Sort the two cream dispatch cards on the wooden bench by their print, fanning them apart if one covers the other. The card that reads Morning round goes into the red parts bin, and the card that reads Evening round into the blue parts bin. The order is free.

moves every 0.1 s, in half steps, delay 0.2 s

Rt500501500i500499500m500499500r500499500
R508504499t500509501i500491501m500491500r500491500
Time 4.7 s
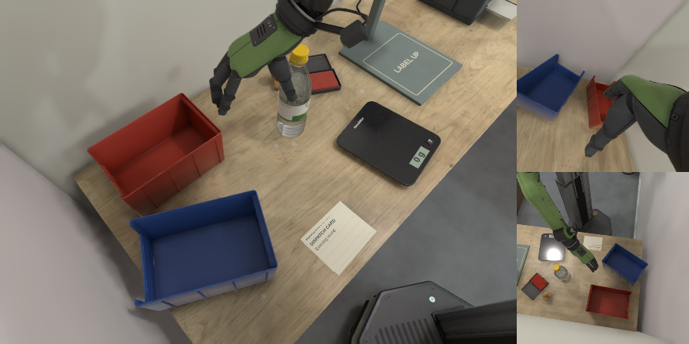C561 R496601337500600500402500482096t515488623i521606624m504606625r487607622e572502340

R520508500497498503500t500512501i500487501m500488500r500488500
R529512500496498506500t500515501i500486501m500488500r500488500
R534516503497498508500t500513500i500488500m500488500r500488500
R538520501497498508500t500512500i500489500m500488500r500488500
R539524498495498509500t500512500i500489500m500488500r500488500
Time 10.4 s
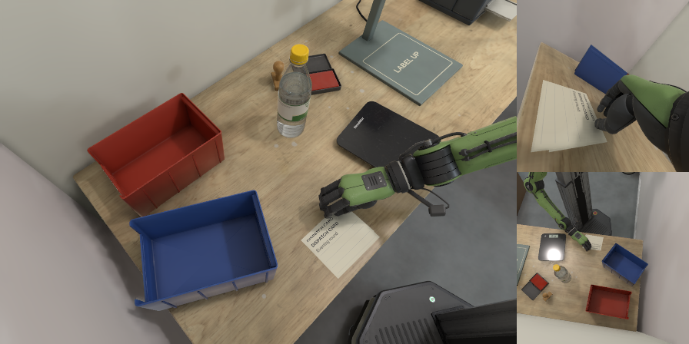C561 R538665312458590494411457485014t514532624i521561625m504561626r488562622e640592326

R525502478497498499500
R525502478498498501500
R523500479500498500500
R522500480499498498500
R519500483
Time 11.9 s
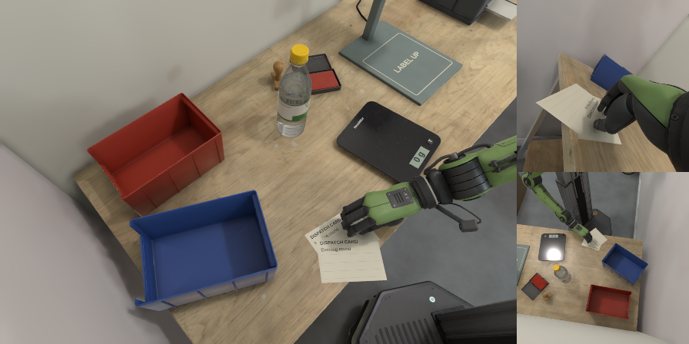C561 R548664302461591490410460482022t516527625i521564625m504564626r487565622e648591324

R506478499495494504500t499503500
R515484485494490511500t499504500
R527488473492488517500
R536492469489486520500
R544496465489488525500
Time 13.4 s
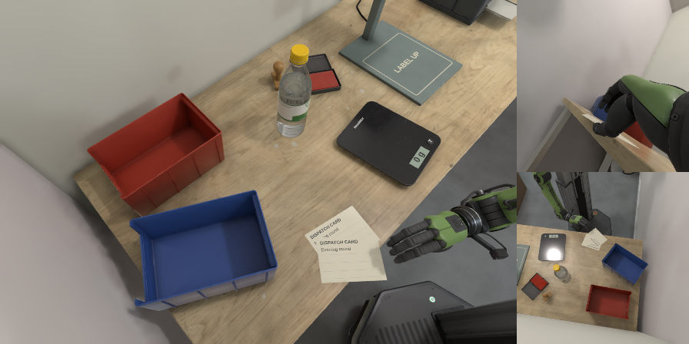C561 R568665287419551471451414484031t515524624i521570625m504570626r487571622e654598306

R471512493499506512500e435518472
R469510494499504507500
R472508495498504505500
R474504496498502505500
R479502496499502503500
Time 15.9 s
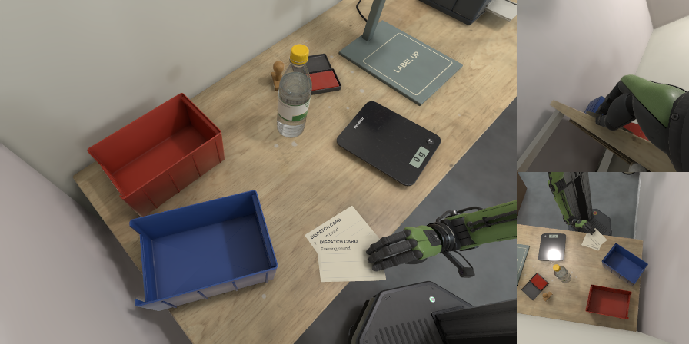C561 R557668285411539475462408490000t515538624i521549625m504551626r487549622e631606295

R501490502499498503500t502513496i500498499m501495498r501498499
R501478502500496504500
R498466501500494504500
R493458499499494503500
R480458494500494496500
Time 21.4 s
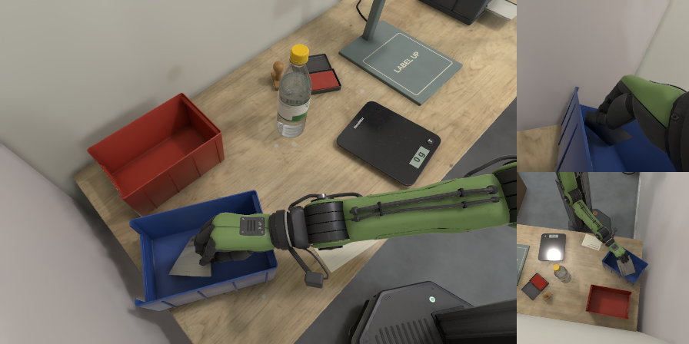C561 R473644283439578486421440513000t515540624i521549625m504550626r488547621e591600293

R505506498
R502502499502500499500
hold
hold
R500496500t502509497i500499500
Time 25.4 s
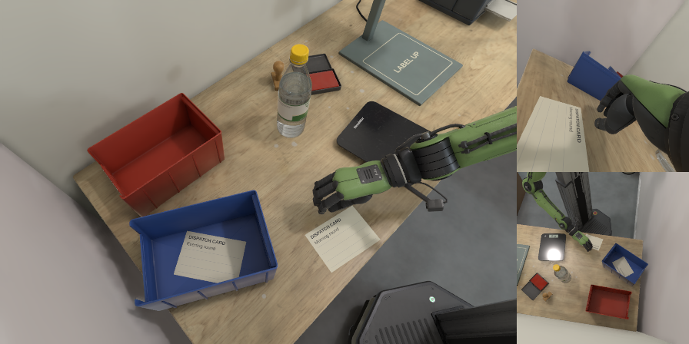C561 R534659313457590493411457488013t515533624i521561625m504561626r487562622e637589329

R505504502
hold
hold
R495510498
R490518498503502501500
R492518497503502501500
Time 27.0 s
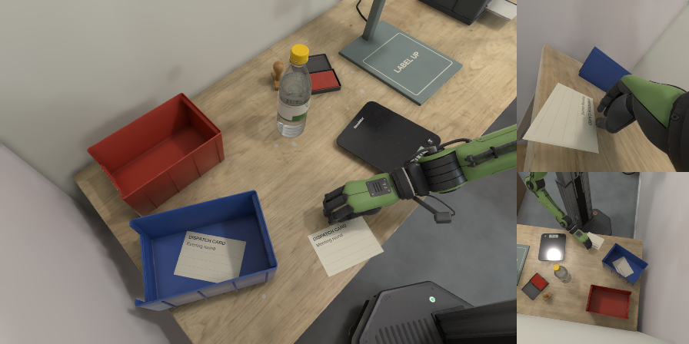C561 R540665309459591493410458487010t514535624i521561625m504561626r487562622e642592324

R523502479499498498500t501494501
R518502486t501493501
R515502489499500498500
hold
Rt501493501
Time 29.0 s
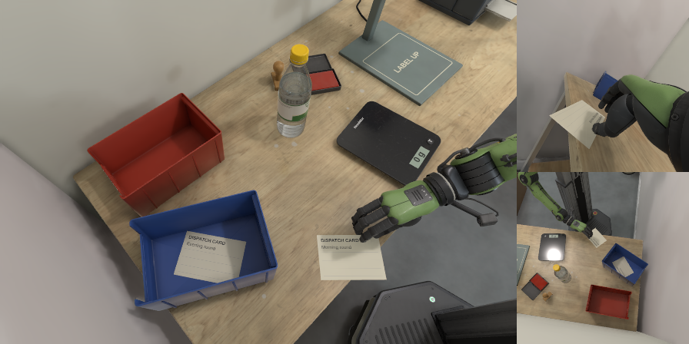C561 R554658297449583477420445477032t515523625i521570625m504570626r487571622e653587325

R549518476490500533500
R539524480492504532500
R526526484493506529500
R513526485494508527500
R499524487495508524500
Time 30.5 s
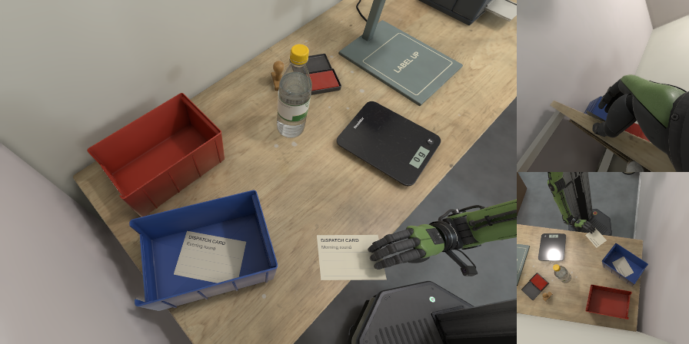C561 R558668285411539475462408490032t515523625i521570625m504570626r487571622e632606295

hold
Rt500505500i500496500m500495500r500495500
Rr500494500
Rt500505500i500495500m500494500r500494500
Rt500505500i500495500m500494500r500494500
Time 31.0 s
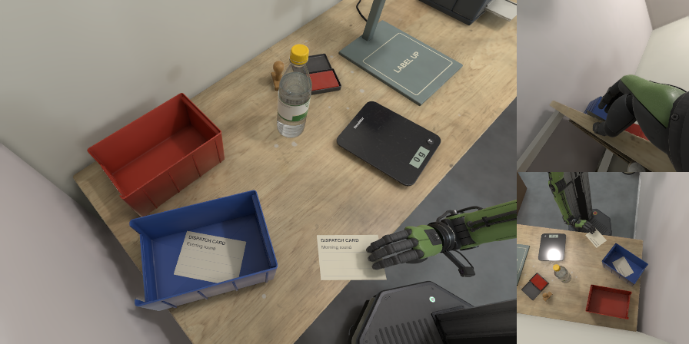C561 R557668285411538475463408490027t515526625i521568625m504568626r487568622e631606295

Rt500505500i500495500m500494500r500494500
Rt499505500i500495500m500494500r500494500
Rt499505500i500495500m500494500r500494500
Rt500505500i500495500m500494500r500494500
Rt500505500i500495500m500494500r500494500
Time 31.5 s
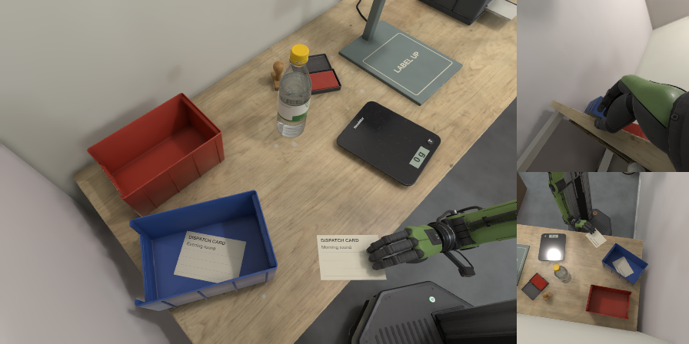C561 R557668285411538475463408490011t515533625i521560625m504558626r487559622e631606295

Rt500506500i500495500m500495500r500495500
Rt500506500i500495500
Rt500502499i500499500m500498499r500495499
Rt501506498i500498499m500497498
Rt501510496i499496498m500495497
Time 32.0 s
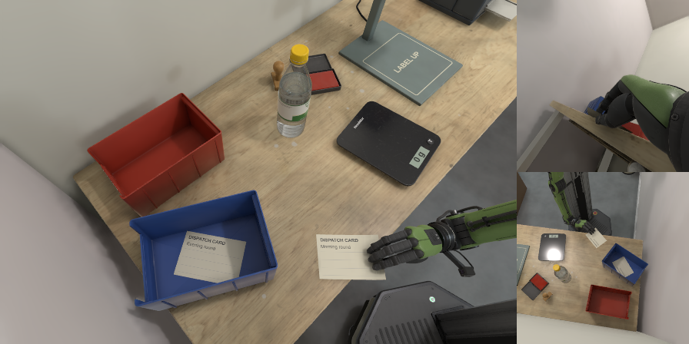C561 R557668285411538475463408490000t515539625i521553626m504552627r487551622e631606295

Rt501511496i499495498
Rt501511496i499494498m501494498r501498499
R501490502499498503500
R501478502500496504500
R498466501500494504500i500495498
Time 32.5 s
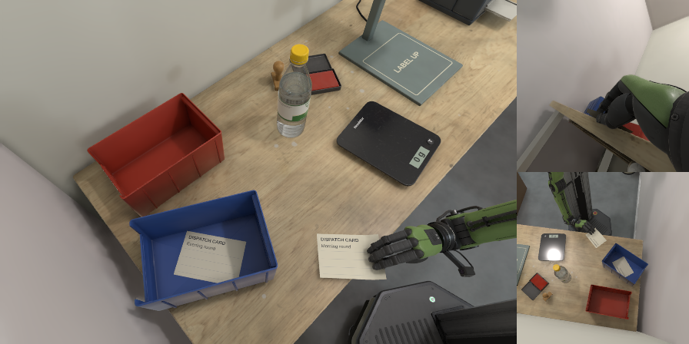C561 R557668285411538475463408490000t515541624i520552625m504551626r487548621e631606295

R492458497499492503500
R480456494500492496500
R469456490502494486500
R463452486503494481500
R462448484504494479500
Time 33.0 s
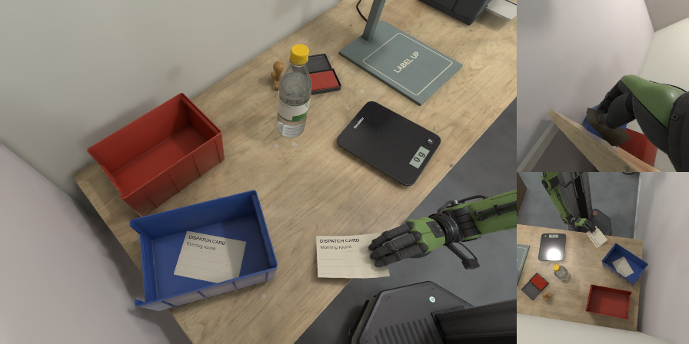C561 R554658285413539470463408488000t515542624i521552625m504550626r488547621e641603301

R461446482504496479500
R463444481506496478500
R463442481505498476500
R466440482505498476500
R467438484506500478500
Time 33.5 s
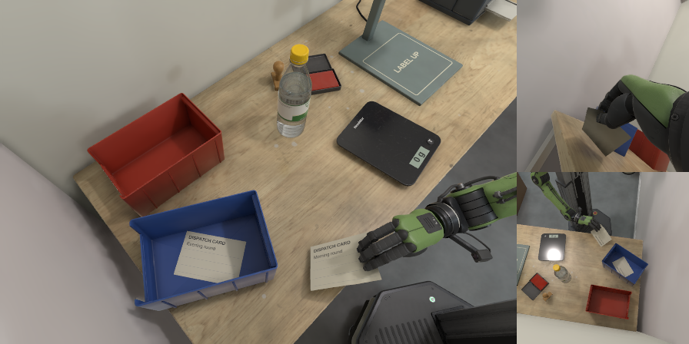C561 R545644280425557468445418482000t515542624i521552625m504550626r488547621e651597310

R467436484506502478500
R466434487506504478500
R467432490506506478500
R464430494505508481500
R464428498504512485500
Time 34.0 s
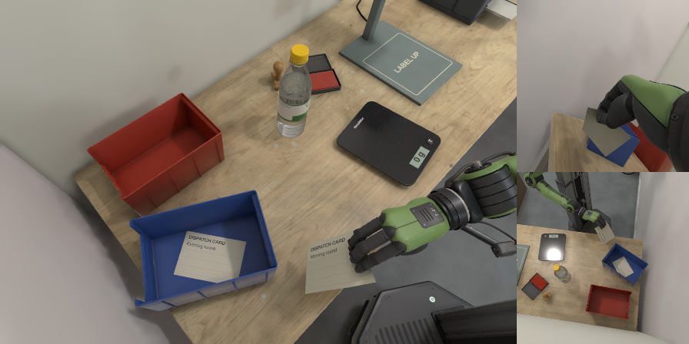C561 R536627277439574472429433479000t515542624i521552625m504550626r488547621e649592320

R458426508504516485500
R451426517505522487500
R439436531506528489500
R427446543506532493500
R420462551504532494500
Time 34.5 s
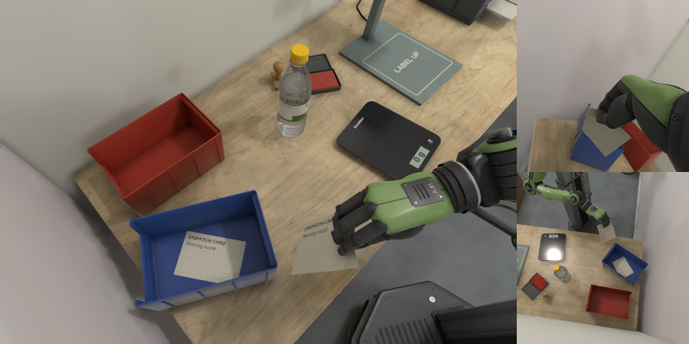C561 R525608280447583484417445489000t515542624i521552625m504550626r488547621e636590328

R415476555505530496500
R412484558505528496500
R411488561503526497500
R411492561500526496500
R411494561502524495500
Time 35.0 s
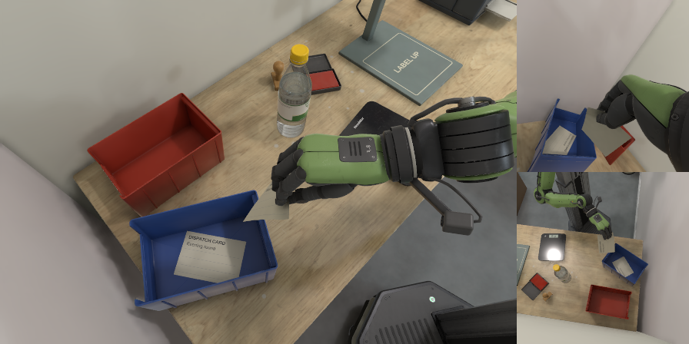C561 R504601295450586501414450511000t515542624i521552625m504550626r488547621e614593325

R412494563502522495500
R413494565500520496500
R414494567498520496500
R414494567498518495500
R416492568498516495500
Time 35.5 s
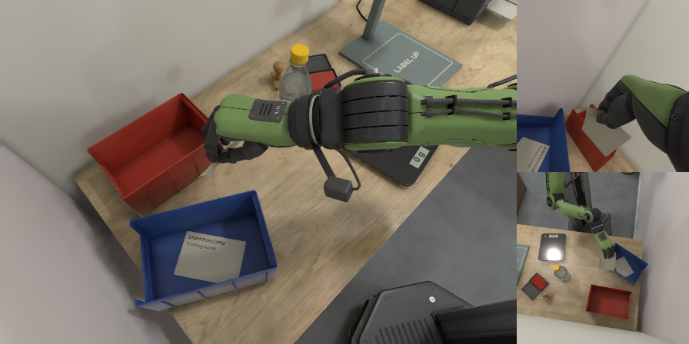C561 R480600312456589510416455529000t515542624i521552625m504550626r488547621e593591318

R417490569498516495500
R422490571496516495500
R429488571494514496500
R438488567494512496500
R447486563494510496500
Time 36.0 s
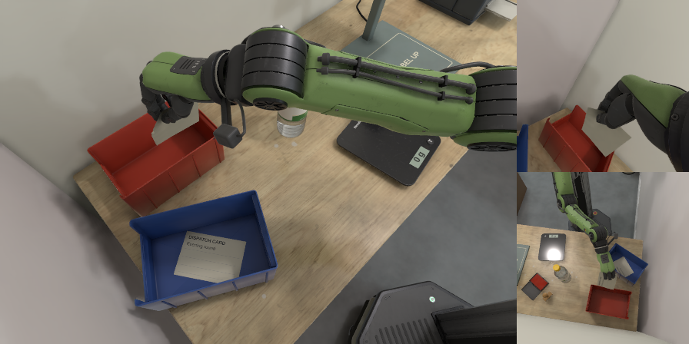C561 R458598329463592512419461543000t515542624i521552625m504550626r488547621e571580312

R461486555495508498500
R472484545495506498500
R480486539495506498500
R487486534496504500500
R492488527498504501500
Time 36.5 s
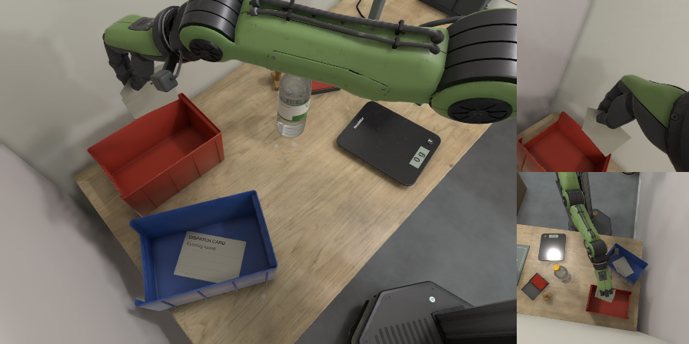C561 R446594343467594510421467552000t515542624i521552625m504550626r488547621e554560309

R496490521498502501500
R499496512497502499500
R501498502
hold
hold
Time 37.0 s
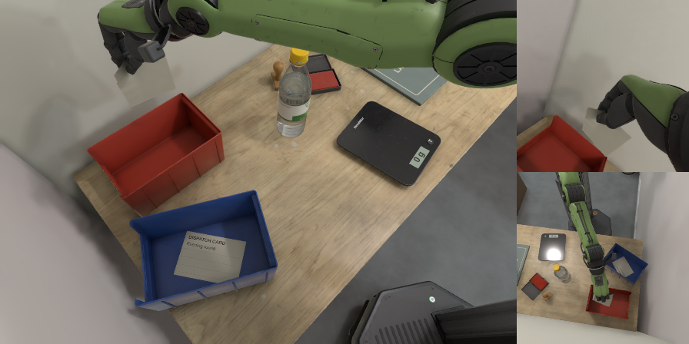C561 R444592349467594507423469555000t515542624i521552625m504550626r488547621e549547309

R500500500
R500506500e500508500
R500516500e500520500
R500528500t501509497m500496497e502532499
R500538500e500540500
R500548500e500544500
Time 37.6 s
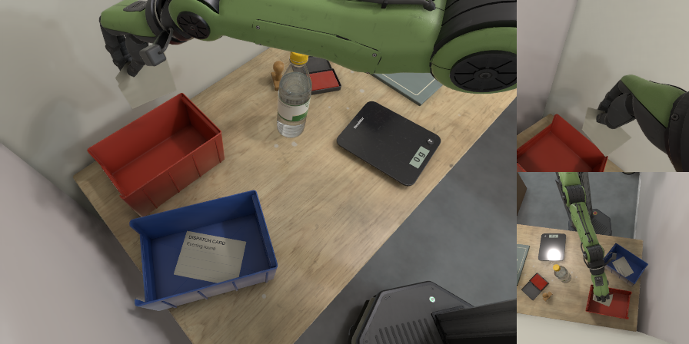C561 R444594349467594508423469555000t515542624i521552625m504550626r488547621e549549309

R500556500e499542498
R499552498e499542498
R499548498e499544498
R499544498e500546500
R500546500e500544500
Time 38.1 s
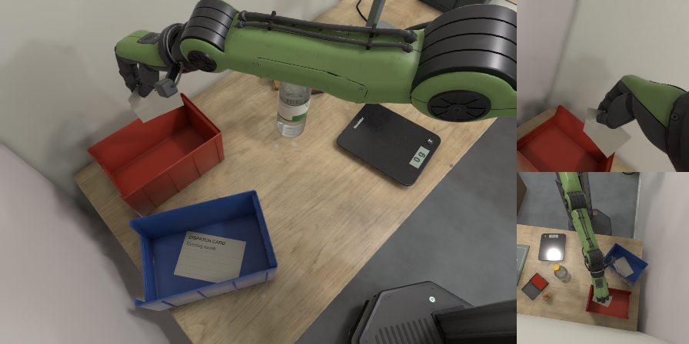C561 R445607349467594507422469555000t515542624i521552625m504549625r488547621e549560309

R500544500e500544500
R500546500e500544500
R500544500e500546500
R500542500e500546500
R500544500e500546500
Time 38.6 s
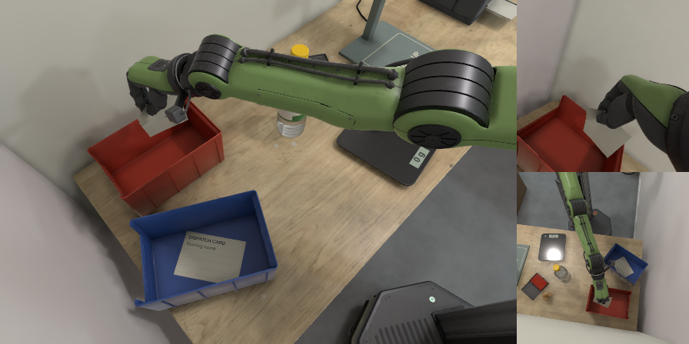C561 R444619349467594507422469555000t515542624i521552625m504549625r488547621e549573309

R500546500e500546500
R500546500e500546500
R499540498e500546500
R499532498e503550501
R500520500e503536501
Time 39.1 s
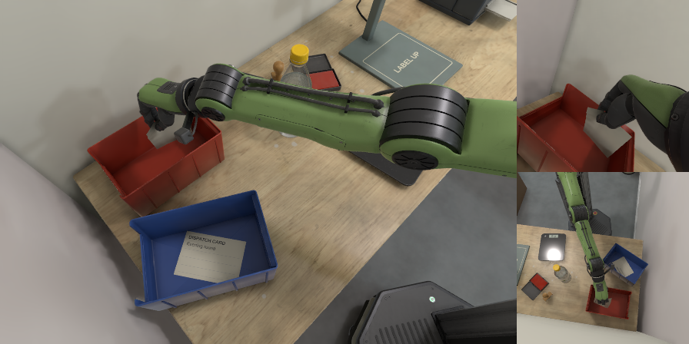C561 R445632349467594507422469555000t515542624i521552625m504549625r488547621e549585309

R500510500
hold
hold
hold
hold
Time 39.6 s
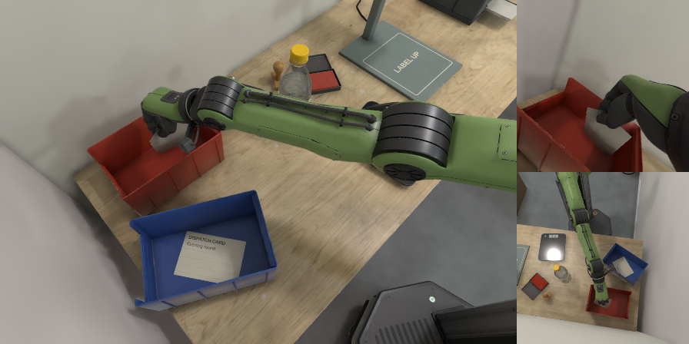C561 R444637349467594507423469555000t515542624i521552625m504549625r488547621e549592309

R501506502507496501500
R499510503513490501500
R499510503518488501500
R498510501518488501500
R499512503516490502500t500508497i500494497m500497499
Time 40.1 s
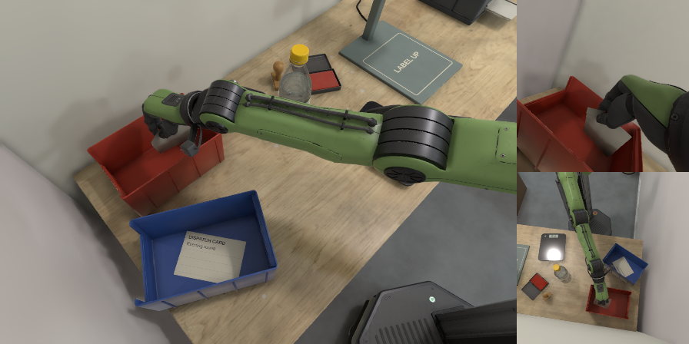C561 R444638349467594511421466551000t515542624i521552625m504549625r488547621e549593309

R499508503513490501500
R500510500513492499500
R501512497509494500500
R501516493504496498500
R501516488498498496500
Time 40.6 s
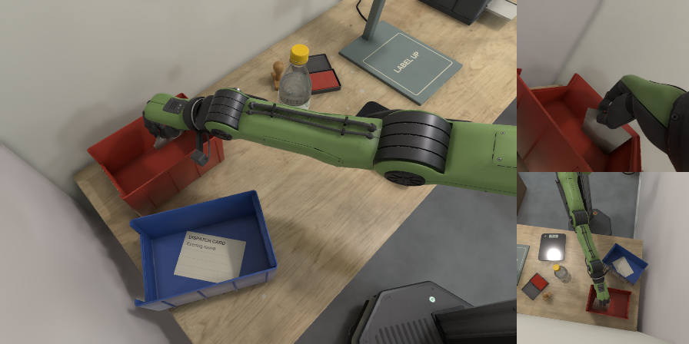C561 R444640350465591521417459537000t515542624i521552625m503550625r488547621e551597309

hold
R501502497499500498500
R502500499
hold
hold
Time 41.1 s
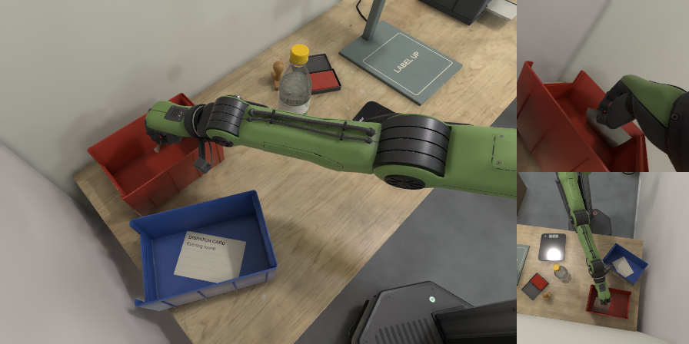C561 R444643348466592521415461536000t515542624i521552625m503550625r488547621e550597308

R500498500t500506498i499496499
R500496500t500502500i500499500m500499500
R500494500t500499500i500501500m500501500r500501500
R500494500t500498500i500502500m500502500r500503500
R500494500499500498500t500497499i500503499m500503499r500504500
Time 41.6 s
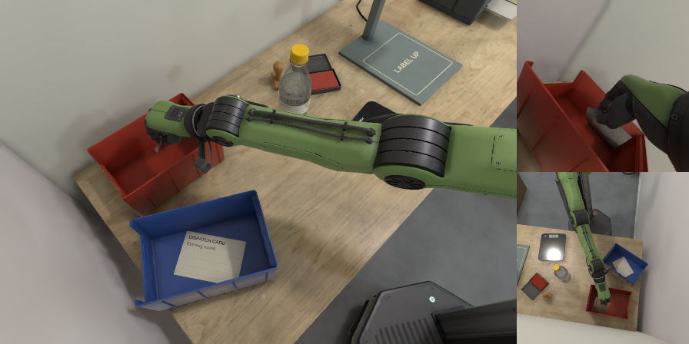C561 R444643348466592521415461536000t515541624i521553625m503550626r488547621e551598308

R500492500t500496500i500504500m500504500r500505500
R502488499500502500500t500488500i500512500m500514500r500517501
R504484498500502500500t500487501i500513501m500517500r500515501
R508476499497504499500t500489500i500511500
R514468496497506499500i500505500m501506500r500508500
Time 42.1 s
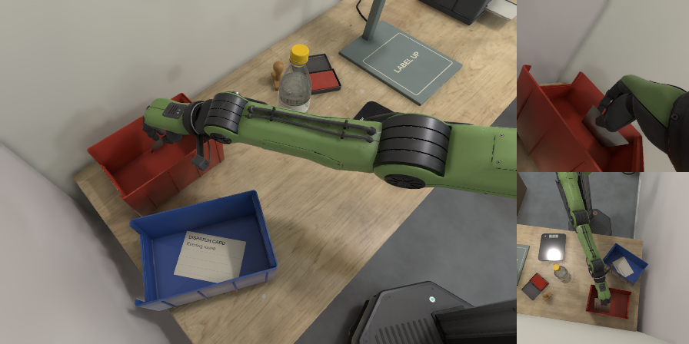C561 R444641348467592521415461536008t515535624i521559625m503557625r488555621e551598308

R520460491497506499500
R527456488497506499500
R531454486497508499500
R533456485498506501500
R533458485498506501500
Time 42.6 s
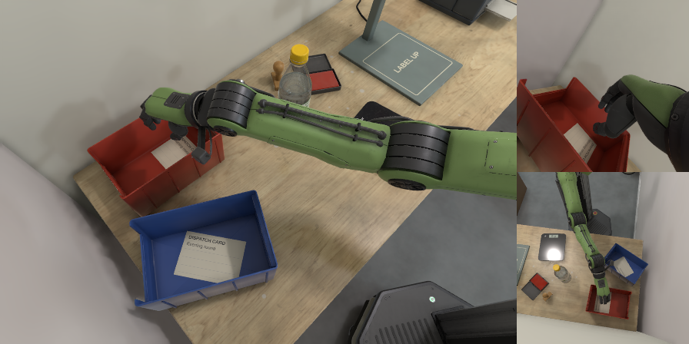C561 R449632347469593521417463541031t515524624i521569625m504570625r488570621e556605311

R531464486498506501500
R529468487
R526474489500504500500
R515484494
hold
